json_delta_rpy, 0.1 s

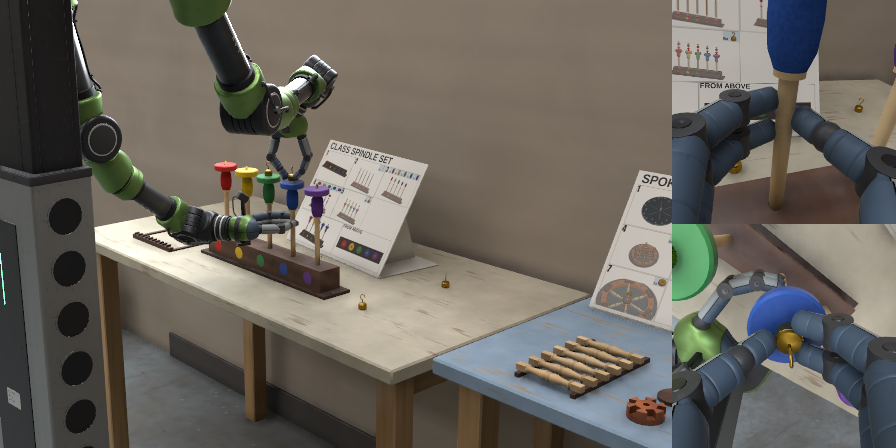R 585 54 263, 2 -3 -100, 59 -81 3, 10, tips 0 -14 145, 12 14 146, -12 14 146. L 580 54 145, 92 -40 0, -40 -92 0, 6, tips 0 13 145, 12 -11 146, -12 -11 147. Base. Camera -946 -1530 740, 70 66 -26, 68 -73 0

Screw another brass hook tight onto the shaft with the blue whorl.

{"right": {"position": {"x": 0.4, "y": -1.4, "z": 0.1}, "rotation": {"roll": -0.2, "pitch": 0.1, "yaw": -12.8}, "grip": 0.00}, "left": {"position": {"x": 0.1, "y": -0.7, "z": 0.2}, "rotation": {"roll": 0.0, "pitch": 0.0, "yaw": 3.5}, "grip": 0.00}}
